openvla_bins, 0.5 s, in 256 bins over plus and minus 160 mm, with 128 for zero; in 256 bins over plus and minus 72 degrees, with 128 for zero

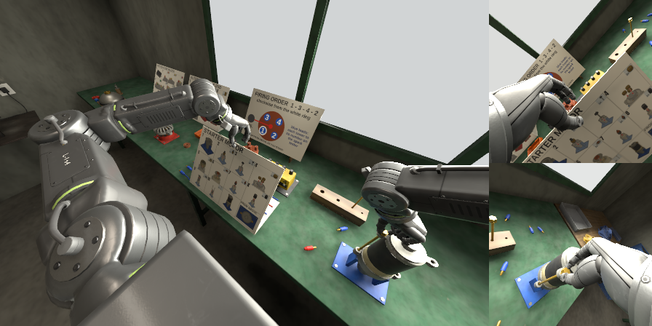R 362 175 416, 0 71 71, 97 17 -18, 3, tips 13 28 104, 14 49 106, 5 38 53, -9 35 47, -18 35 43. L -18 -73 567, 0 71 70, -76 46 -46, 33, tips 12 -16 105, 20 -62 105, 5 -63 106, -8 -34 55, -18 -33 50. Base. Camera 665, 0 -71 -70

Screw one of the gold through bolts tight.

128 129 129 128 78 79 24 126 121 130 128 136 130 128 128 128 128 128 128 128 128 128 128 128 128 128 128 128 107 128 128 128 128 128 128 128 128 128 128 128 128 128 128 128 128 128 128
